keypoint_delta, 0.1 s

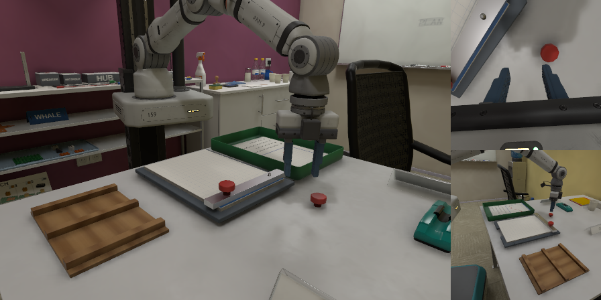R 159 233 562, 0 100 0, 100 0 -3, 46. Base. Camera 318, 0 32 95, 100 -1 0

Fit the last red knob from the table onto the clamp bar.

R533509503507500473497499529
